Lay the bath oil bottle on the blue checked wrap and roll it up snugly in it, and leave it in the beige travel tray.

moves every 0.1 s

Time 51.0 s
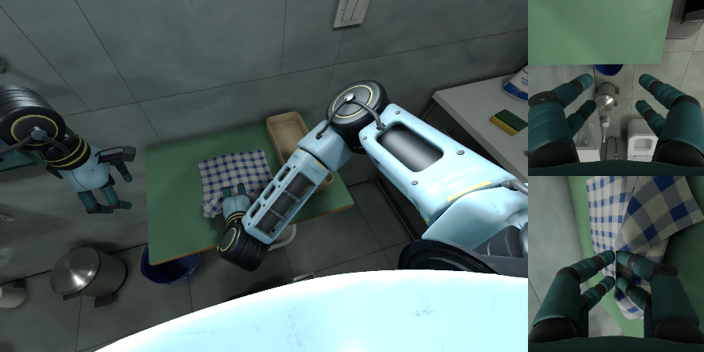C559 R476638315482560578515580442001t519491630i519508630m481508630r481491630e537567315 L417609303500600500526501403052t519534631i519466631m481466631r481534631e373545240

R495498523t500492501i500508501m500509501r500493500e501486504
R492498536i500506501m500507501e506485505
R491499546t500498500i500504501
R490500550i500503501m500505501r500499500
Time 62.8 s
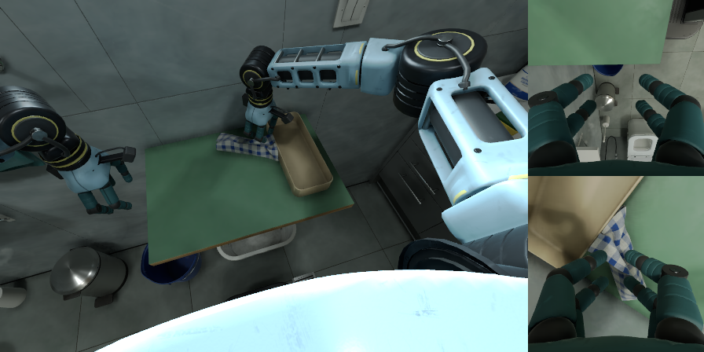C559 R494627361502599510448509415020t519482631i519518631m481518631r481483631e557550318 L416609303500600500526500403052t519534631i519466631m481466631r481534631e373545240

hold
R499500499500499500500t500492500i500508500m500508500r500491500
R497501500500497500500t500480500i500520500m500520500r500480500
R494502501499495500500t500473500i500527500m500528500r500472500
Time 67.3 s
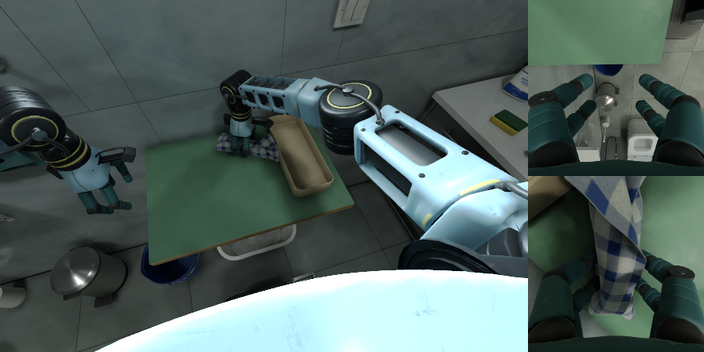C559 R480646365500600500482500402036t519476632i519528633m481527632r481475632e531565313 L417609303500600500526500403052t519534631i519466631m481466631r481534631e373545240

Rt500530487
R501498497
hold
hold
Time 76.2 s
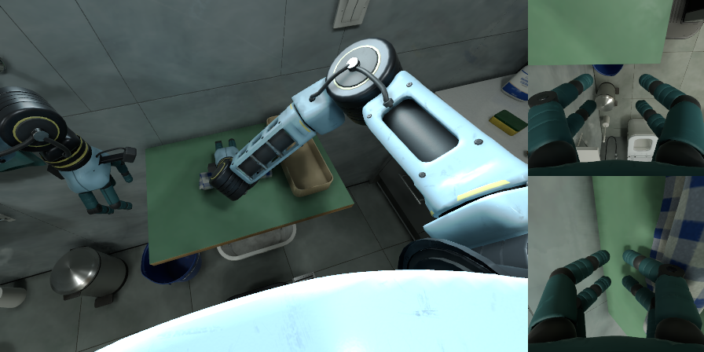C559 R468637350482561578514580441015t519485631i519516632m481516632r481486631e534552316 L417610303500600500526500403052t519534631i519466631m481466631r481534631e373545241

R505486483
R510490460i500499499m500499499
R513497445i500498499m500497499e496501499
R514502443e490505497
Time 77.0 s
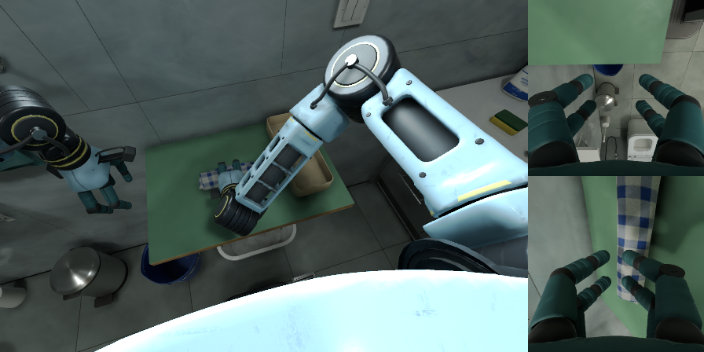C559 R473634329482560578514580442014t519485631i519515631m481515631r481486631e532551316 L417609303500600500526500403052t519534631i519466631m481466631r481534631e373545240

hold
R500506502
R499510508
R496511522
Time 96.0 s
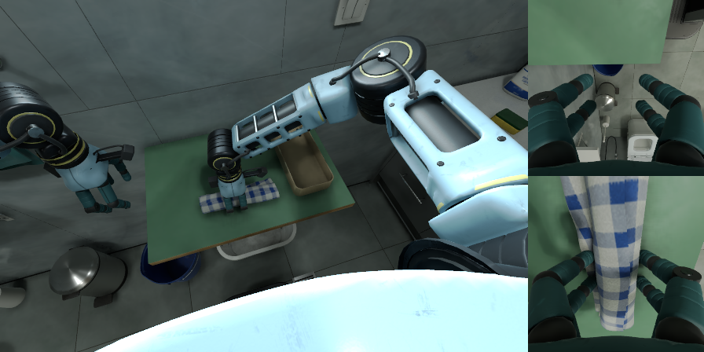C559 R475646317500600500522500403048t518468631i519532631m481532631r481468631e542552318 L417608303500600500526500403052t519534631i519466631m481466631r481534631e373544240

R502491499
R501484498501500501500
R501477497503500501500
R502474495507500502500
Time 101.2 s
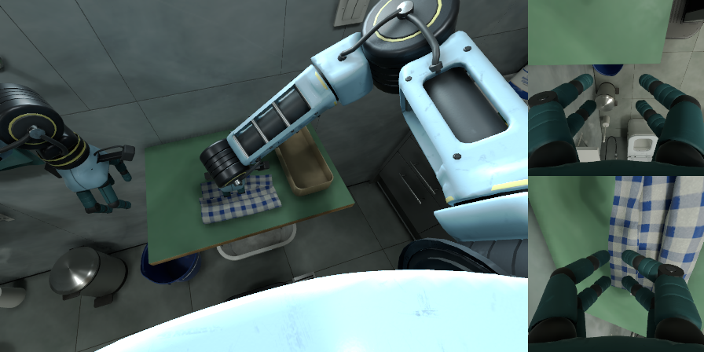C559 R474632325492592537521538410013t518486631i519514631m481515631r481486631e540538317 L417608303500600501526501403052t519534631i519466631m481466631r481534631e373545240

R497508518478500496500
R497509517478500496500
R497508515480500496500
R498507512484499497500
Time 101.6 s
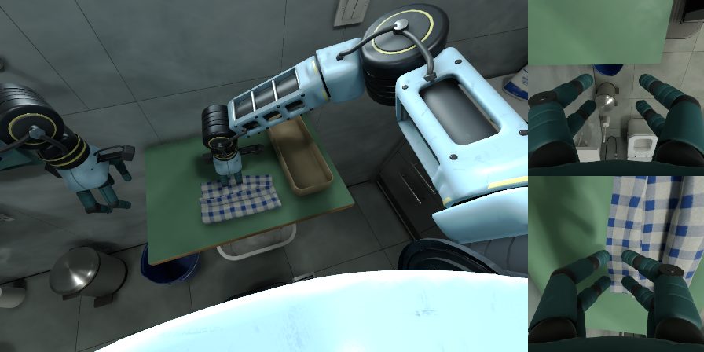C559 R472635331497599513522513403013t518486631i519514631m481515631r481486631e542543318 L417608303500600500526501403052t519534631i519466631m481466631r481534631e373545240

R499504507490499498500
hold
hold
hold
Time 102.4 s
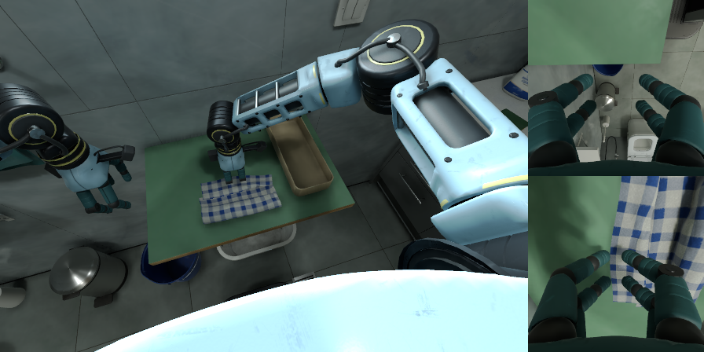C559 R475640335498599510523510403013t518486631i519514631m481515631r481486631e542548318 L417608303500600500526500403052t519534631i519466631m481466631r481534631e373545240

R513521509
R509518505503500501500
R504513503
R502509504
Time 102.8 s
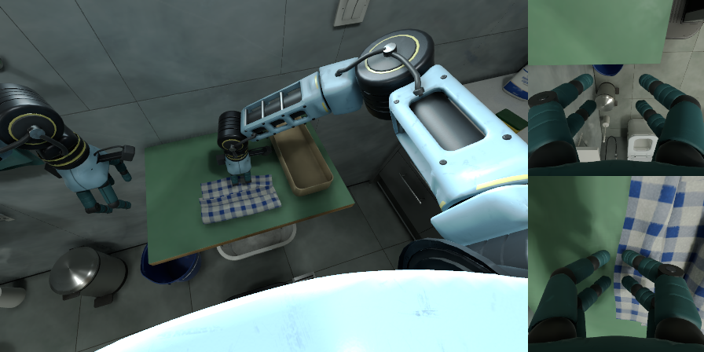C559 R477646337497599513523514404013t518486631i519514631m481515631r481486631e543550318 L417608303500600500526501403052t519534631i519466631m481466631r481534631e373545240

R499504507501499500500
R498501510500498500500
R498500513500497500500
R498500515
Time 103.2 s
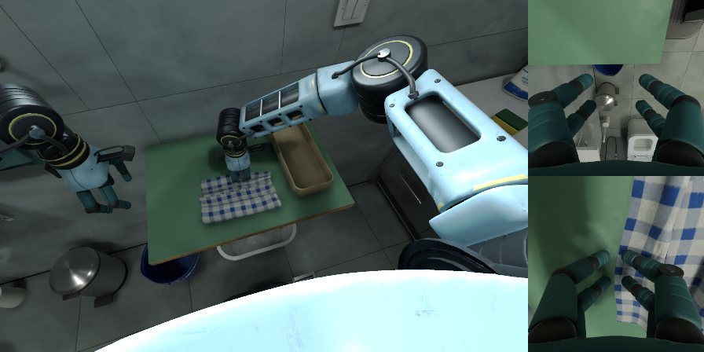C559 R476647341497599513525513404013t518486631i519514631m481515631r481486631e542552318 L417608303500600501526501403052t519534631i519466631m481466631r481534631e373545240

R498499515501498500500
R498497513i500501500m500499500e494501499
R499489506502501501500e499492500
R500480498504503502500
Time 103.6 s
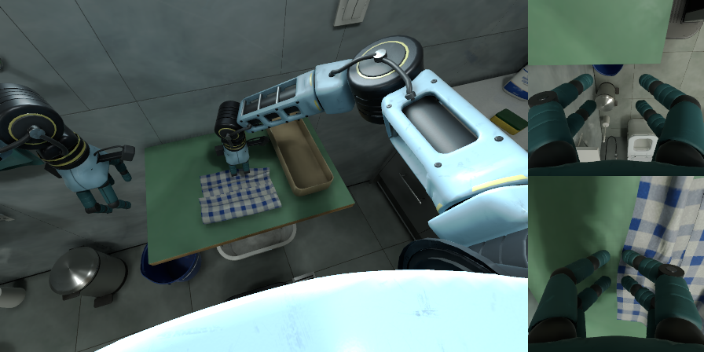C559 R476645345496599514525515404013t518486631i519515631m481514631r481486631e541552317 L417608303500600500526500403052t519534631i519466631m481466631r481534631e373545240

R501472485510504503500
R501468474516502504500
R502468466520501504500m500501500
R503472462521500504500
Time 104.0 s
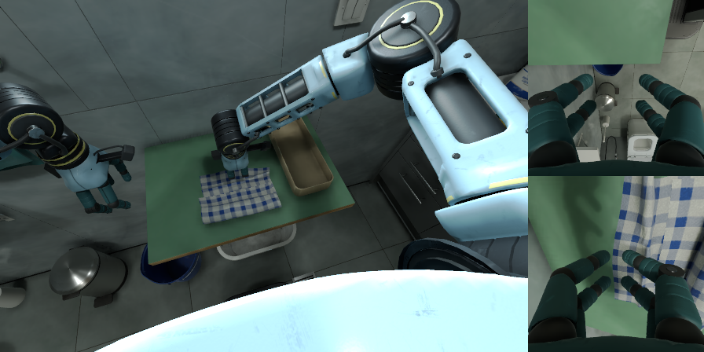C559 R476634337493594533522534408013t518486631i519515631m481514631r481486631e543541318 L417608303500600500526500403052t519534631i519466631m481466631r481534631e373545240

R504482459521500504500
R504492456521500505500
R505500454521500505500
R505503454521500505500
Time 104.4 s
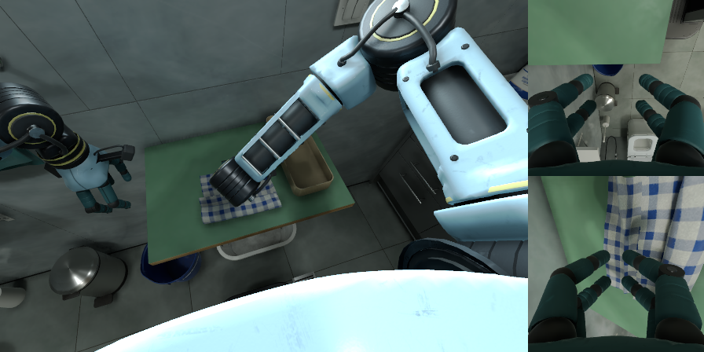C559 R477631322487582556519557420013t518486631i519515631m481515631r481486631e539537316 L417608303500600500526500403052t519534631i519466631m481466631r481534631e373545240

R505503454522500505500e458519491
R505503455521500505500e452523486
R505502459519500505500
R504502466516500504500
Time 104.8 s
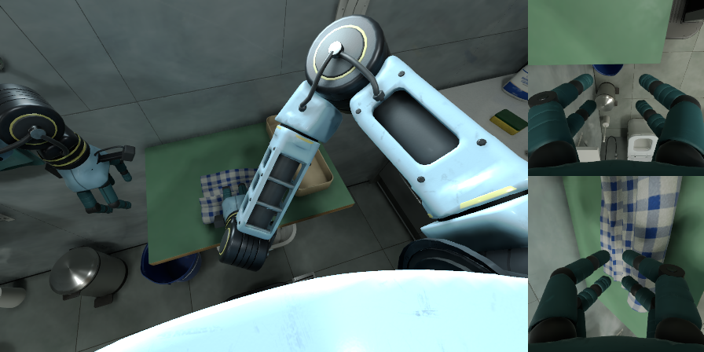C559 R478632308482565574515576436013t518486631i519515631m481515631r481486631e524544313 L417609303500600500526501403052t519534631i519466631m481466631r481534631e373545241

R503501479
R502501490505501501500
hold
hold
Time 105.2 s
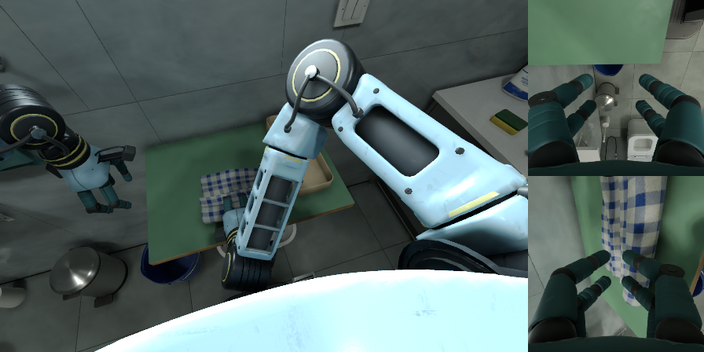C559 R479633304482560578514580441013t518486631i519515631m481515631r481486631e518549310 L417609303500600500526500403052t519534631i519466631m481466631r481534631e373545241

hold
R498499514
R494500529
R492501542
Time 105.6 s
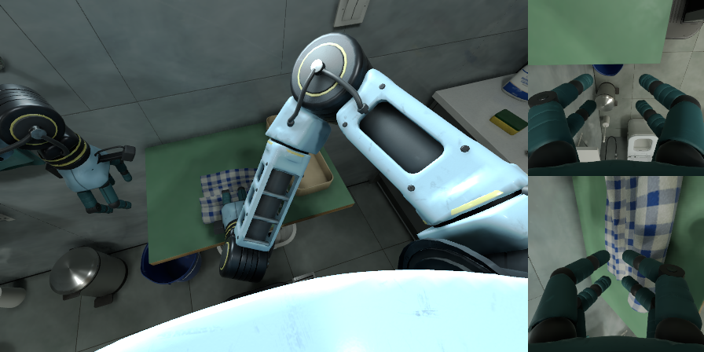C559 R477633311482560578514580441013t518486631i519515631m481515631r481486631e520547311 L417609303500600501526501403052t519534631i519466631m481466631r481534631e373545241

R492503544
R494507535e509496504
R496512521e502503501
R500511502e497506499
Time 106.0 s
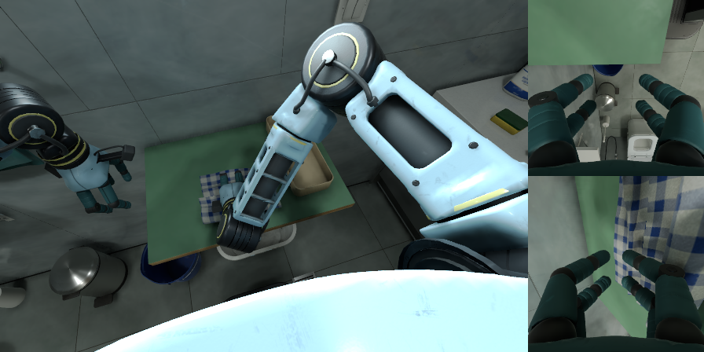C559 R475635321483560578514580441013t518486631i519515631m481515631r481486631e523545312 L417608303500600500526500403052t519534631i519466631m481466631r481534631e373545240

R504506486e495507498
R508502471e491507496
R510500460
R511501455
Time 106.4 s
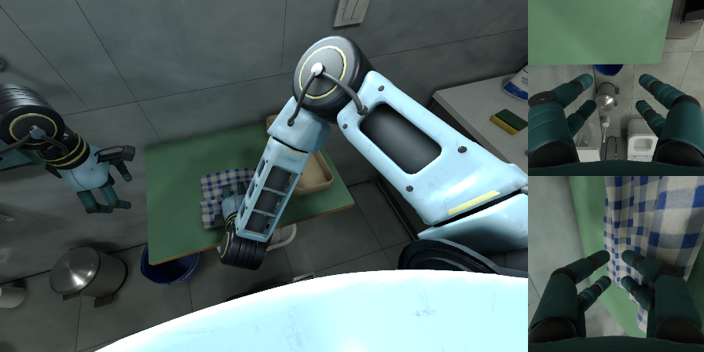C559 R477637312482560578514580441013t518486631i519514631m481514631r481486631e521548311 L417609303500600500526501403052t519534631i519466631m481466631r481534631e373545240

R511501457e495526496
R508501469e500523499
R505501483
R501500500m500502501
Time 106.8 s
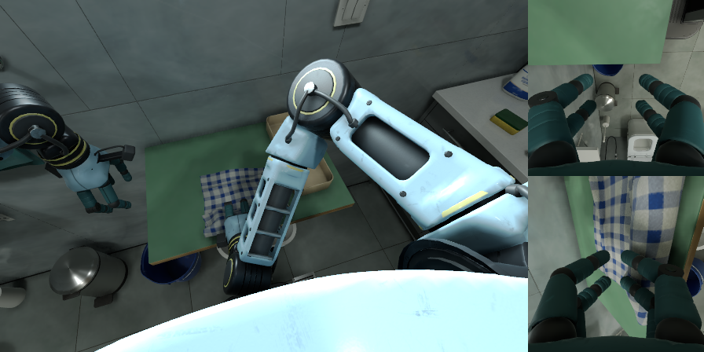C559 R479636302482560578514580441012t518486631i519513630m481513630r481486631e519555310 L417608303500600500526500403052t519534631i519466631m481466631r481534631e373545241

R498500515i500502501
R494500533m500503501
R491500546m500503501
R489500553i500503501
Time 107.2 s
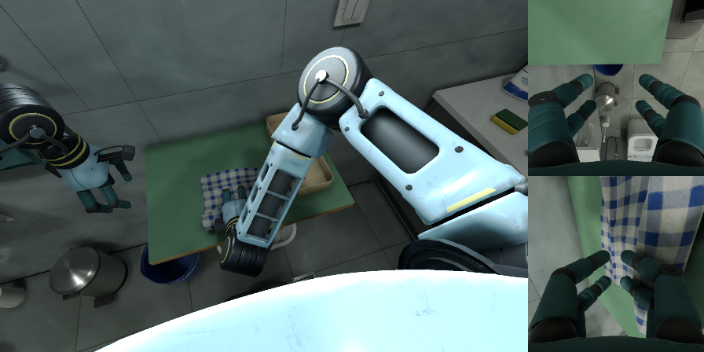C559 R476637314483560578514580441012t518486631i519513631m481513631r481486631e523552313 L417608303500600501526501403052t519534631i519466631m481466631r481534631e373545241

R489500554m500504502e515485508
R492500544m500504501e509487504
R494498531e507491503
R497493517e505491502
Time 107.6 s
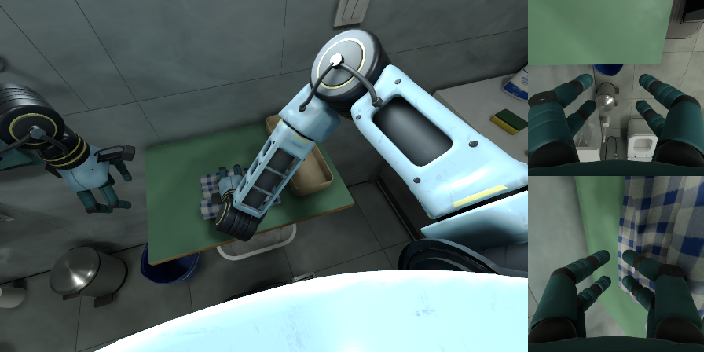C559 R473637328483561578514579441014t518486631i519516632m481516632r481486631e527548314 L417609303500600500526501403052t519534631i519466631m481466631r481534631e373545240

R500486505
R505486482i500499500m500499500
R510491459m500498500
R514498443
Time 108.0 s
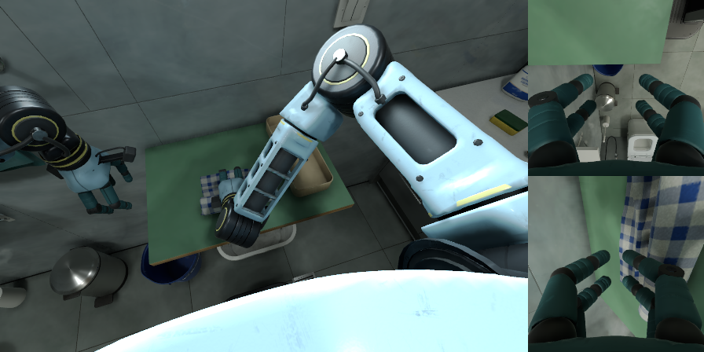C559 R475633321482560578514580441014t518486631i519515632m481516632r481486631e527547314 L417609303500600500526500403052t519534631i519466631m481466631r481534631e373545240

R515503441e480515492
R511503458m500499499e483513492
R506502478e491507496
R502500493500500500500
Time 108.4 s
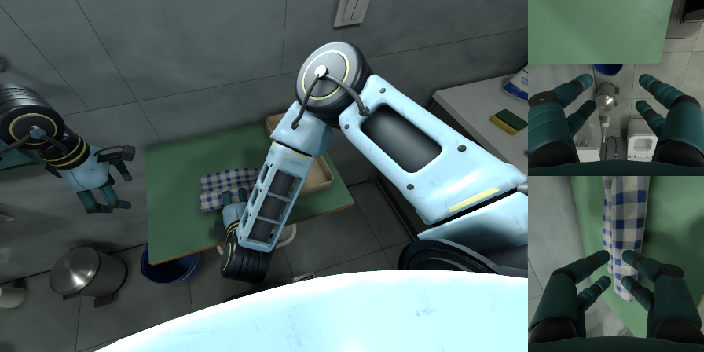C559 R478634308482560578514580441013t518486631i519515632m481515631r481486631e522551312 L417609303500600500526501403052t519534631i519466631m481466631r481534631e373545241

hold
hold
R499503508
R497506517
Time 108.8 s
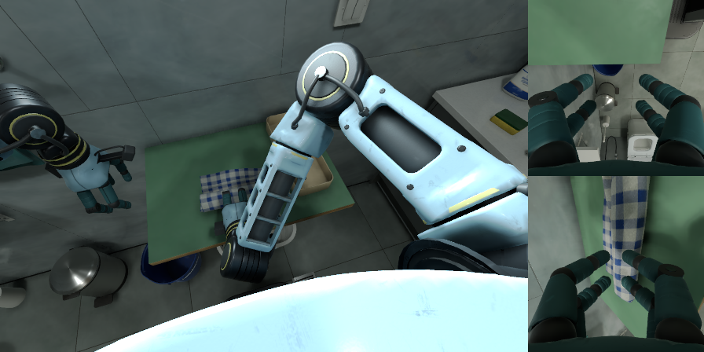C559 R477634309482560578514580441013t518486631i519515631m481515631r481486631e522551312 L417609303500600500526501403052t519534631i519466631m481466631r481534631e373545241

R496508524
R496508526
R495506527
R494503529
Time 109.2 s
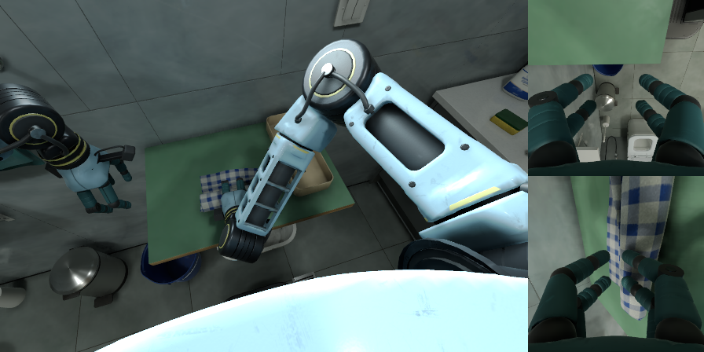C559 R475637319482560578514580441012t518486631i519514631m481514631r481486631e525550313 L417609303500600500526501403052t519534631i519466631m481466631r481534631e373545240

R493500536e509491504
R491500543e509490504
R490500548e508492503
R490500548i500503501m500503502e508495503
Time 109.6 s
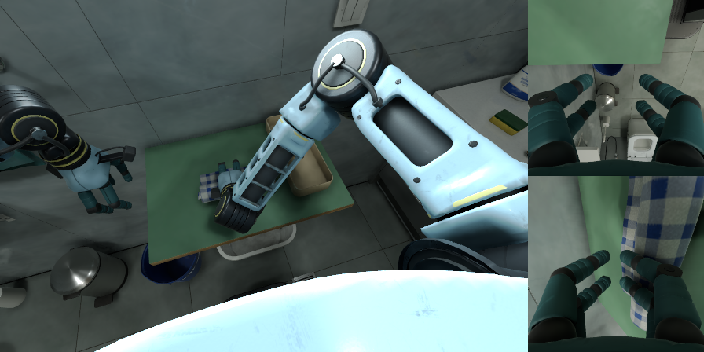C559 R472637334482560578514580441011t518486631i519512631m481512630r481486631e527548314 L417609303500600501526501403052t519534631i519466631m481466631r481534631e373545241

R493500539i500504501e506498502
R495499528m500504502e503498501
R498493516i500504501m500504501
R500487506i500504501m500504501
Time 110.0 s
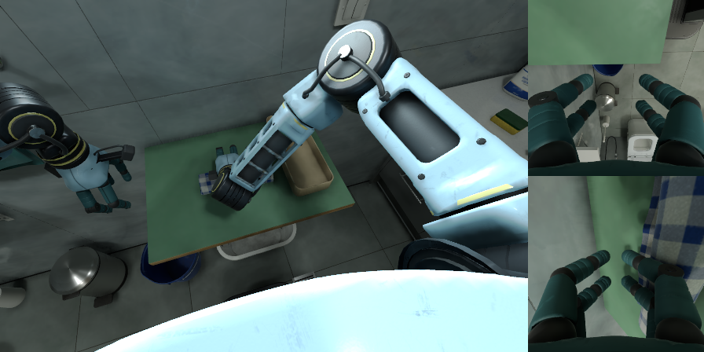C559 R470635343482561578514580441014t518486631i519515631m481515632r481486631e529546315 L417608303500600500526500403052t519534631i519466631m481466631r481534631e373545240

R504486487i500502500m500502500
R508490469i500499500m500499500
R511497457m500498499
R511502456e491505497
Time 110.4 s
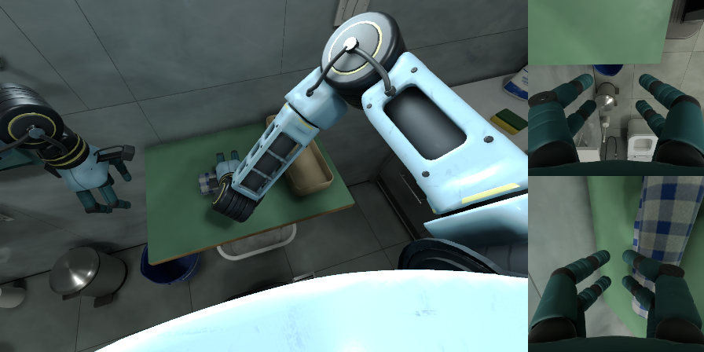C559 R472632333482560578514580441014t518486631i519515632m481515631r481486631e530544315 L417608303500600500526500403052t519534631i519466631m481466631r481534631e373545240

R508504469
hold
hold
hold
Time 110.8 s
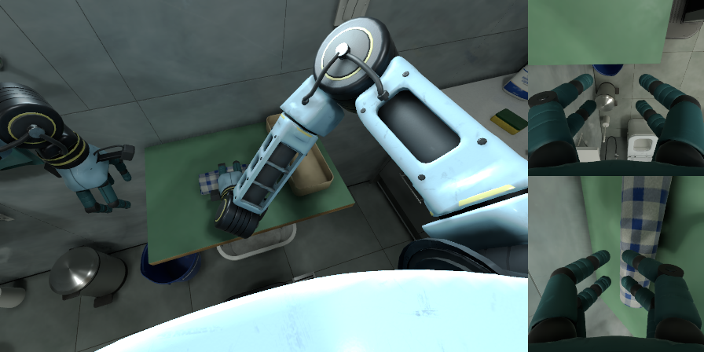C559 R473633328482560578514580441013t518486631i519515632m481514631r481486631e528545314 L417608303500600500526500403052t519534631i519466631m481466631r481534631e373545240

hold
R501505498
R500510501
R497510517
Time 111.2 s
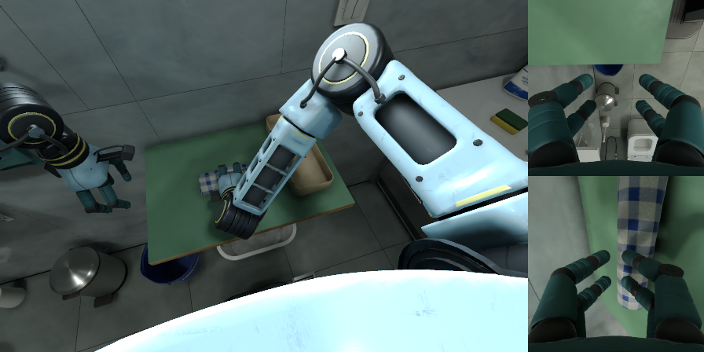C559 R473635328482560578514580441013t518486631i519515632m481514631r481486631e527546314 L417608303500600500526501403052t519534631i519466631m481466631r481534631e373545240

R493506535
R491502549e508498503
R490501554i500501500e505499502
R489500556m500503501e503499501
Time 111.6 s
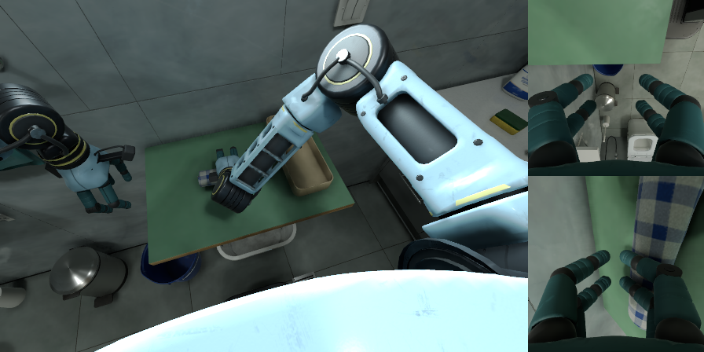C559 R469637345482560578514580441010t518486631i519512631m481512630r481486631e529547315 L417609303500600501526501403052t519534631i519466631m481466631r481534631e373545241

R489500553i500503501e500502500
R491500543i500504501m500504502e501507501
R494498530499500501500m500505502e505508502
R498489517496500500500i500505501e513501504
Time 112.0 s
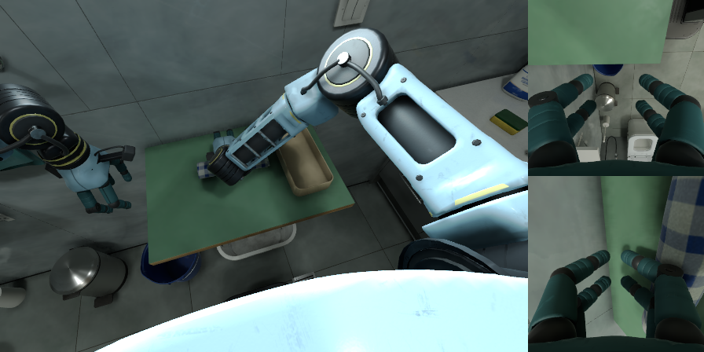C559 R466636359483561577514579440013t518486631i519514631m481514631r481486631e530548315 L417609303500600501526501403052t519534631i519466631m481466631r481534631e373545240

R500479507492500499500
R501478502493499499500i500501500m500501500
Ri500499500m500499500
Rm500498499
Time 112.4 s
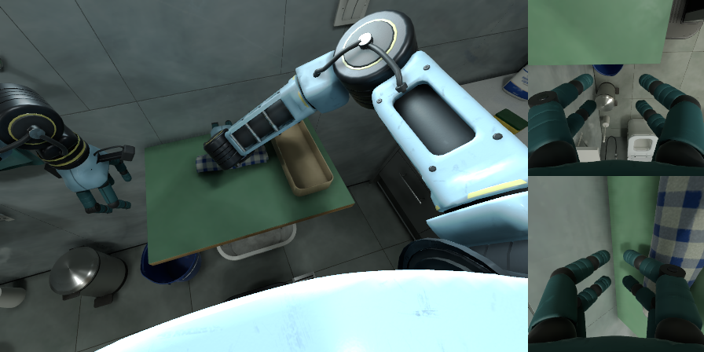C559 R466631360483567572515574435014t518486631i519516631m481516632r481486631e534544316 L417608303500600501526501403052t519534631i519466631m481466631r481534631e373545240

Ri500498500
hold
hold
hold
